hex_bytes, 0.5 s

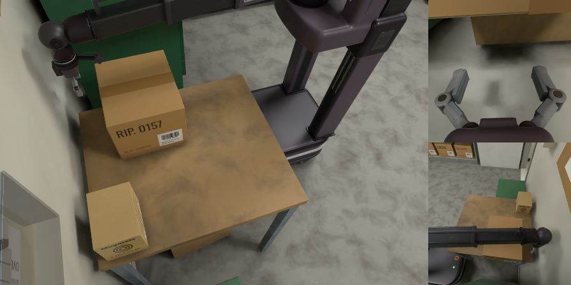R -416 735 672, 0 100 0, 32 0 -95, 70. Camera 935, 2 85 53, 100 -2 0

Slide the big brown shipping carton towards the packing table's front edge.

7FD8029B9800800800009
